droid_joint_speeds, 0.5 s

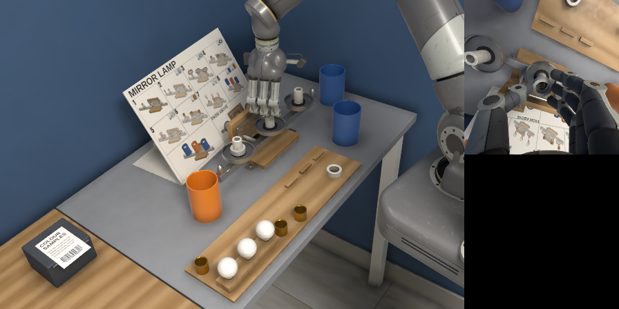R joints 15 37 15 93 -26 61 -132, 645 -31 156, -1 3 -100, -49 87 3, 35, tips 0 -29 175, 30 25 177, 0 30 178, -30 23 178. Torso joints 814. Base. Camera -240 796 948, 62 -48 -62, -66 -74 -9

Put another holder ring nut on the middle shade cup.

[-0.02, 0.02, -0.01, 0.00, -0.01, -0.03, 0.03, 0.86, 0.000, 0.000, 0.000, 0.000, 0.000, 0.000, 0.000, 0.000, 0.000, 0.000, 0.000, 0.000, 0.000, 0.000, 0.000, 0.000]
